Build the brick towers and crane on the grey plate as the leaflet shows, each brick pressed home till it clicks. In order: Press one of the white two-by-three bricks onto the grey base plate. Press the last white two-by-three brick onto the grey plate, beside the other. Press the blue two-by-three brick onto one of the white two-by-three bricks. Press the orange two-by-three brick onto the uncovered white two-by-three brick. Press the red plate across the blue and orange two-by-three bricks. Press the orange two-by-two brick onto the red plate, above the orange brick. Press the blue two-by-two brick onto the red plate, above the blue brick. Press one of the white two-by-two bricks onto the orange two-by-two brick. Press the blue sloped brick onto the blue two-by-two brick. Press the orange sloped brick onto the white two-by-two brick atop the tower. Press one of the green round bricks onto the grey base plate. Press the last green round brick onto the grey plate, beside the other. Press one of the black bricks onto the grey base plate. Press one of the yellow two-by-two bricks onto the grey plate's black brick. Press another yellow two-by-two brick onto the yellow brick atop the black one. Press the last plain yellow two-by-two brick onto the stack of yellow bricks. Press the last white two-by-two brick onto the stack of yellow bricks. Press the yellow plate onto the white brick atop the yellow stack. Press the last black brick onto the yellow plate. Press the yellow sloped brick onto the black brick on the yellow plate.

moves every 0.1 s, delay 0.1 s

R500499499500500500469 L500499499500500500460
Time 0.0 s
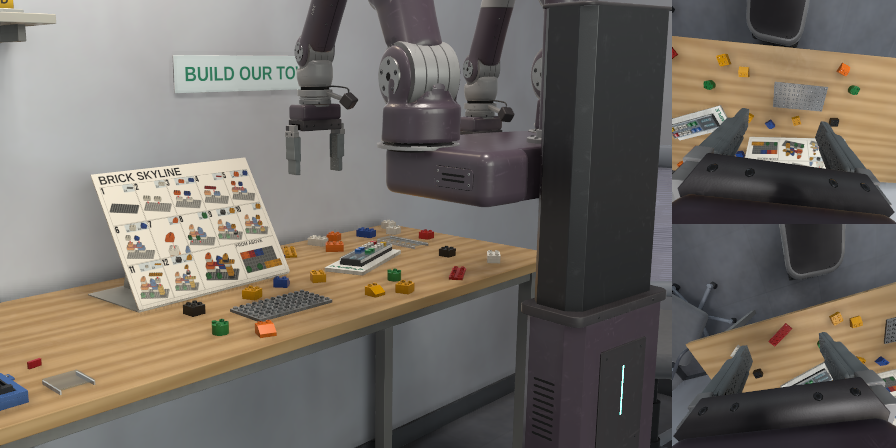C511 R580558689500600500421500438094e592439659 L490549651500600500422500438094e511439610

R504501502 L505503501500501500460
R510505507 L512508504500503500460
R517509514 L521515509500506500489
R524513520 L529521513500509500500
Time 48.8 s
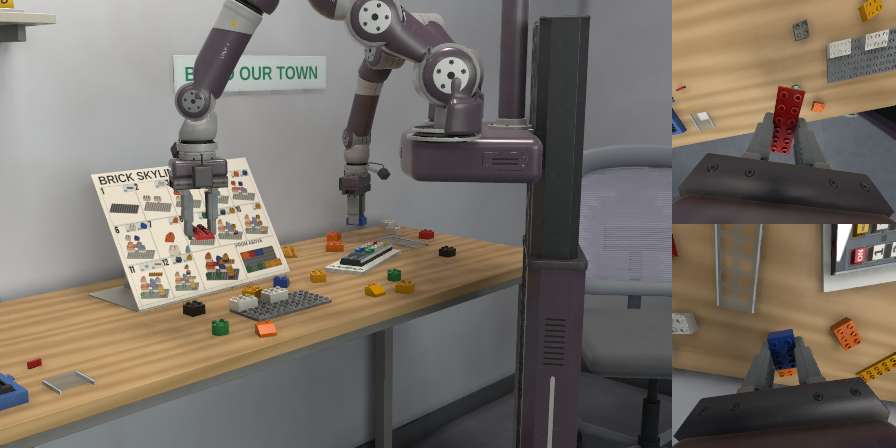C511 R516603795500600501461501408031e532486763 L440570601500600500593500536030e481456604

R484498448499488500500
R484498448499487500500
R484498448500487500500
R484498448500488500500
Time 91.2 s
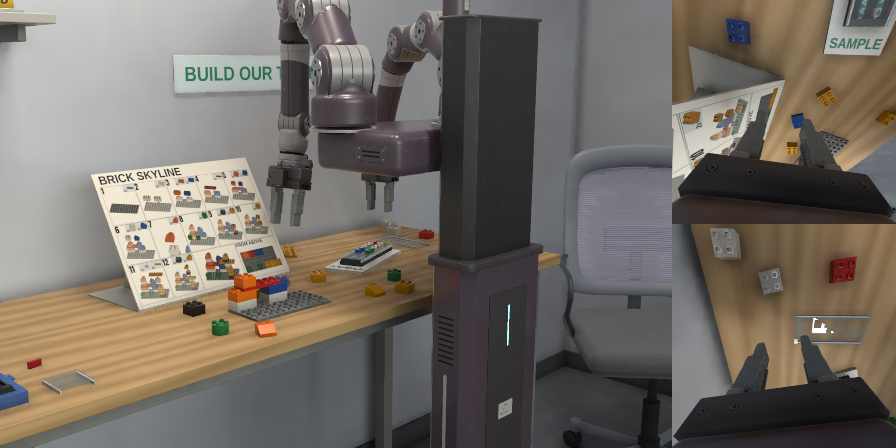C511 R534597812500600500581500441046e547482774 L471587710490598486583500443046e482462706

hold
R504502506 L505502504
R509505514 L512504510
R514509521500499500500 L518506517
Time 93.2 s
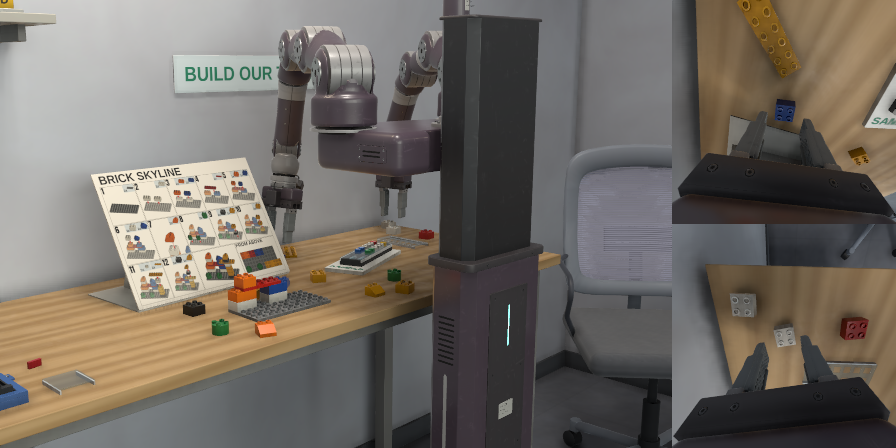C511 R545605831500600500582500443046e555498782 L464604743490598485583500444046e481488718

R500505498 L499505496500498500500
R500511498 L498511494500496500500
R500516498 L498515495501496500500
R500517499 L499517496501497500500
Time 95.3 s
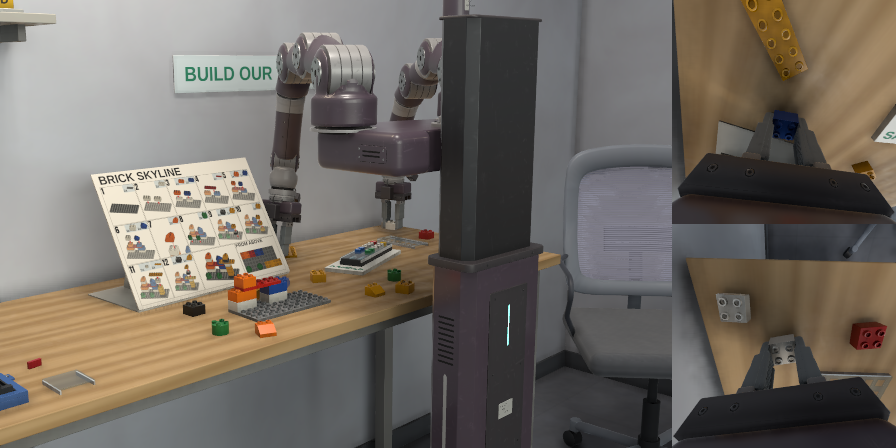C511 R544611830500600500582500443031e555506782 L464611742491598485585500448030e480495718

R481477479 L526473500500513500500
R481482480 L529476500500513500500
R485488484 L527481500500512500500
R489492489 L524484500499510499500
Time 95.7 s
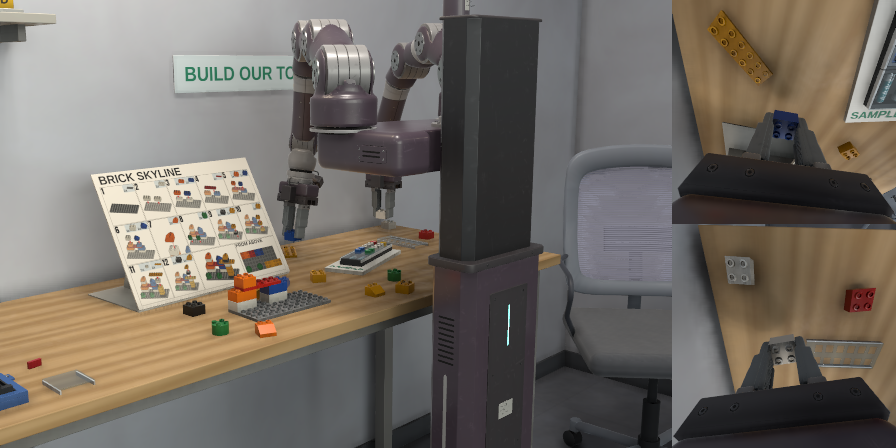C511 R536603822500600501582500443031e550493779 L475600742487598488574501433030e488483718

R494495494 L518488500499507499500
L512492500500505500500
L506496499
hold
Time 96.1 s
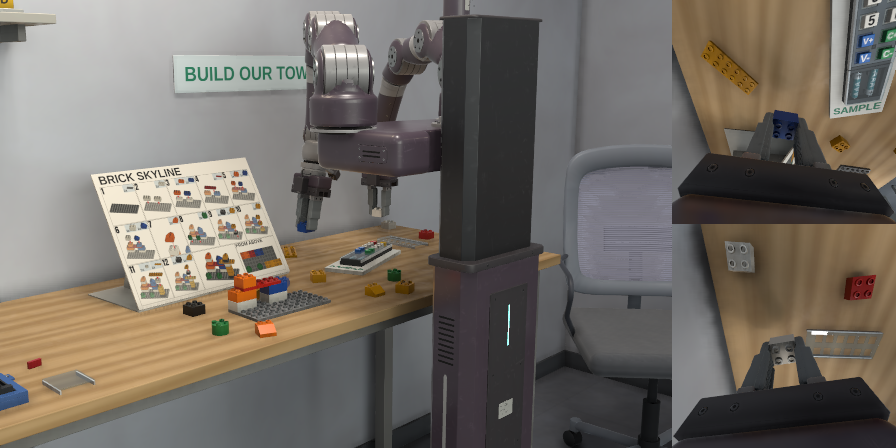C511 R534601820500600500582500443031e548490777 L482596743486598489567501426030e495477718

hold
hold
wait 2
B496503500
B489509500
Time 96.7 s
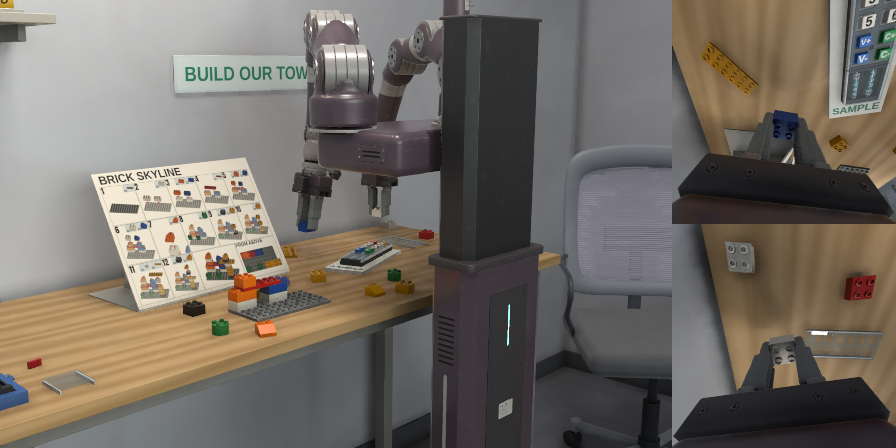C511 R534601820500600500582500443031e548490777 L482596743486598489567501426030e495477718

B481516500
B473523501
B466528501
B460532501
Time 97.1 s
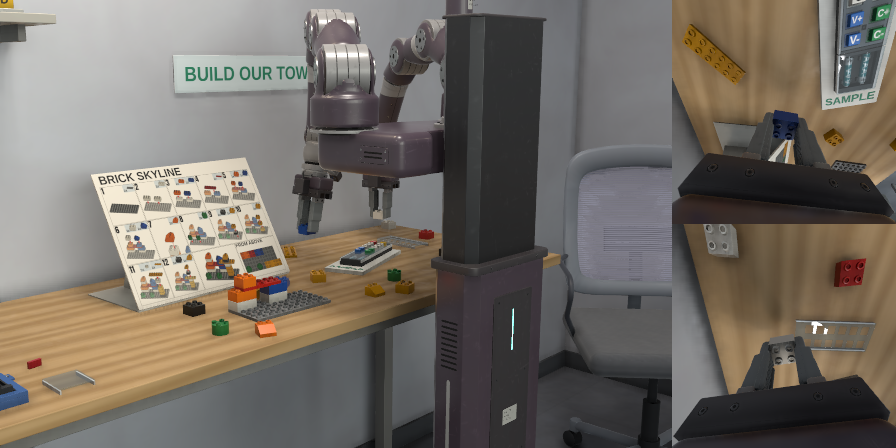C511 R535602811500600500582500443031e548490767 L483596733486598488567500426030e495477707

B456536501
B453540501
B450542501
B448543501
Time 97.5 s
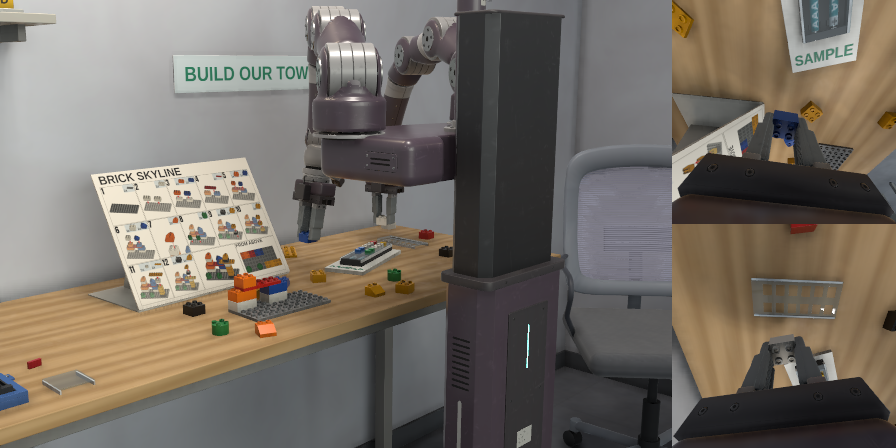C511 R536601789500600500583500444031e550490743 L484596712486598488567501426030e497477683

B449542501
B450541501
B453539501
B457536501
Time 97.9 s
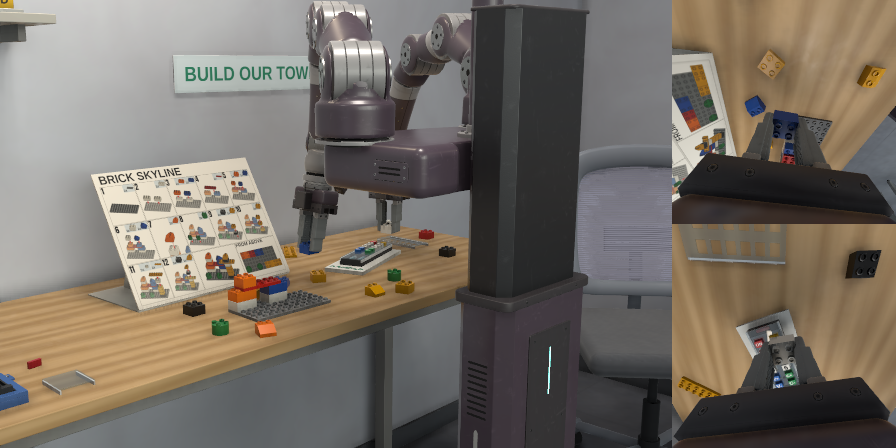C511 R537601756500600500583500444031e551490714 L485596678486598489568501426030e498477654

B462532501
B467527500
B474521500
B482515500
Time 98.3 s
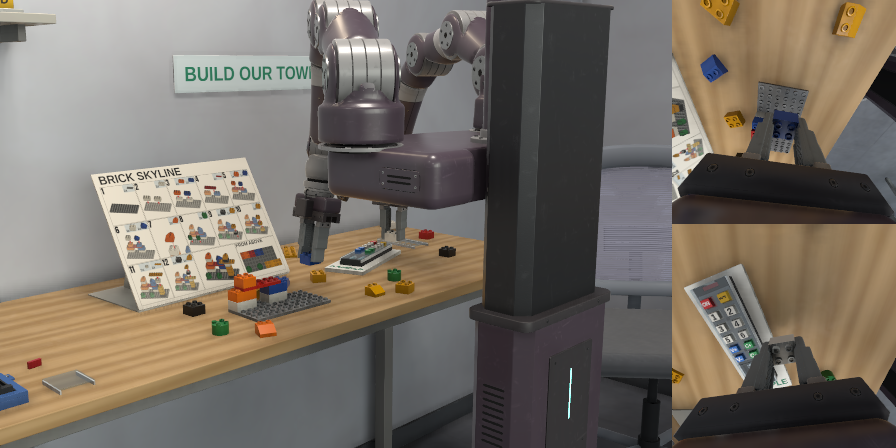C511 R538601734500600500583500444031e552491692 L486596656487598489568501426030e499477631

B490509500
hold
hold
hold
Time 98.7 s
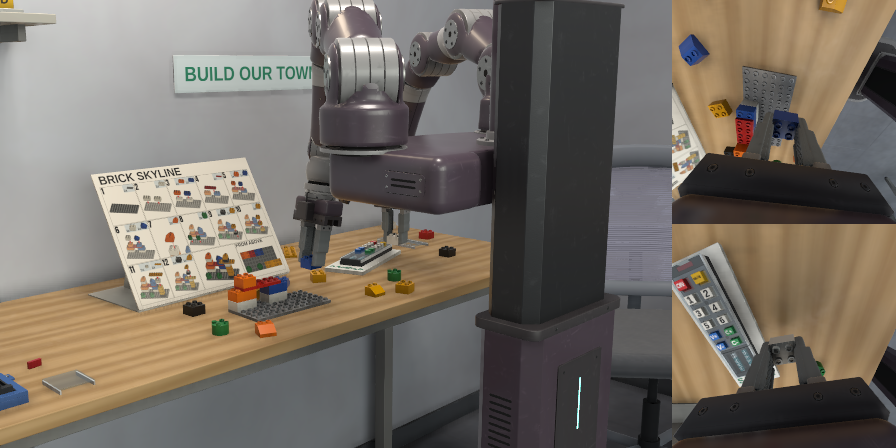C511 R538601727500600500583500444031e552491685 L487596649487598489568501426030e500477624

hold
hold
hold
hold
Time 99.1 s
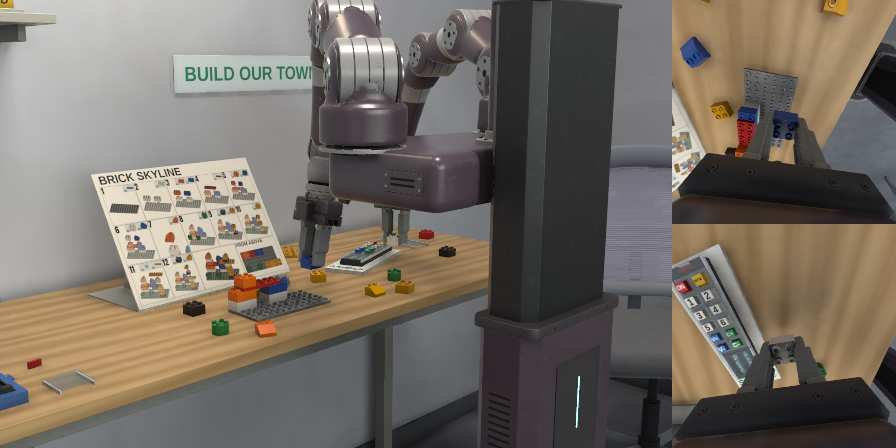C511 R538601727500600500583500444031e552490685 L487596650486598488568501427030e500477624

hold
hold
hold
L491498499
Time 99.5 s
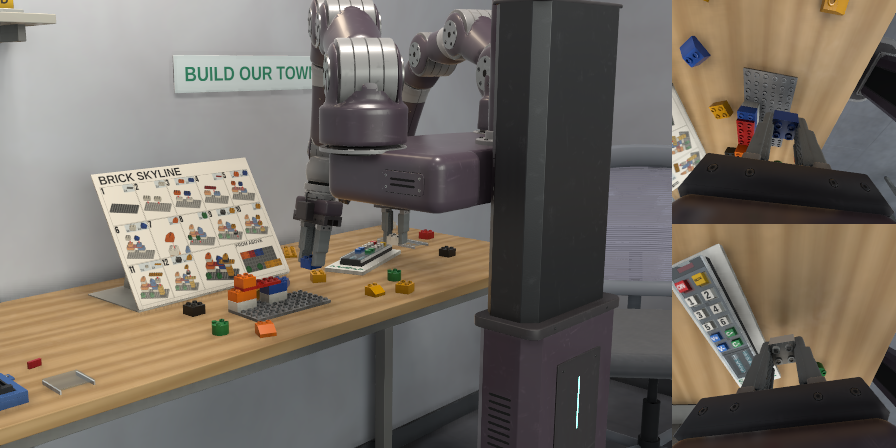C511 R538601727500600500583500444031e552491685 L487596650487598488568501427030e500477624

L480497501
L469496502
L461496504
L462500503500499500500
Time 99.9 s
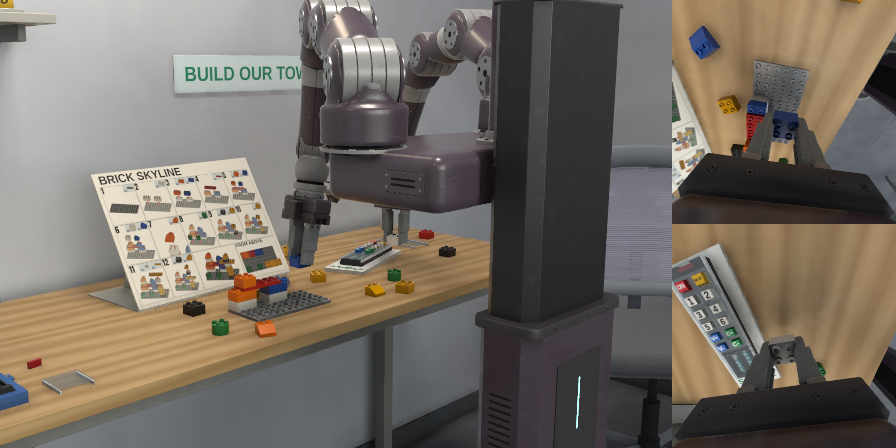C511 R538601727500600500583500444031e552490685 L481595650487598488568500427030e494477624

L469506502
L482511501
L494512500
L500507499
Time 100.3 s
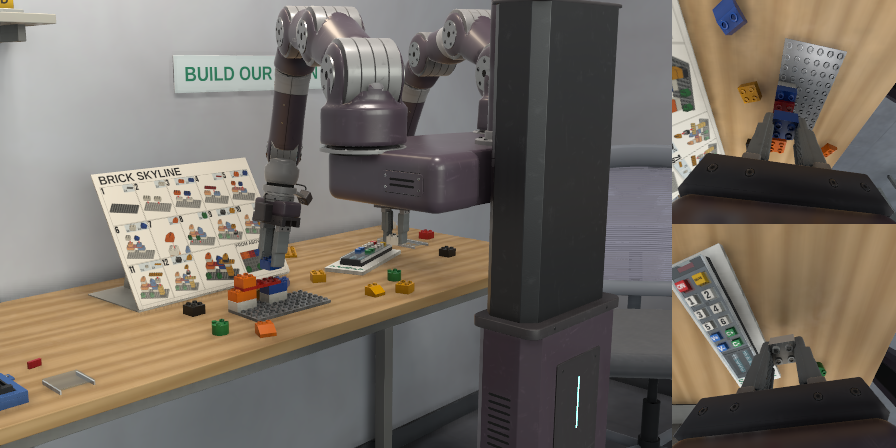C511 R538601727500600500583500444031e553490685 L466598652488598488569500427030e486482623

L501502499
hold
hold
L501501500
